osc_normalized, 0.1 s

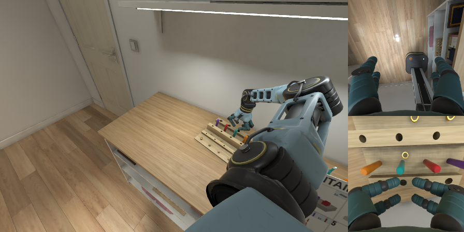R 224 -717 59, 0 -1 -100, 100 -8 0, 19, tips 19 -17 110, 19 18 109, -19 18 109, -19 -18 109. L 509 213 341, 0 0 -100, 0 -100 0, 112, tips 19 66 131, 19 -66 131, -19 -66 131, -19 66 131. Base. Head -46 41. Camera 112 -62 633, 52 -54 -66, -72 -70 0

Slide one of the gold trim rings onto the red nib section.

[0.003, 0.057, 0.017, 0.000, 0.000, 0.000, 0.66, 0.000, 0.000, 0.000, 0.000, 0.000, 0.000, 0.000, 0.000, 0.000, 0.000, 0.000, 0.000, 0.000, 0.000, 0.000, 0.000, 0.000, 0.000, -1.00, 0.000, 0.000, 0.000, 0.000, 0.000, 0.000, 0.000, 0.000, 0.000, 0.000, 0.000, 0.000, 0.000, 0.000, 0.000, 0.000, 0.000]
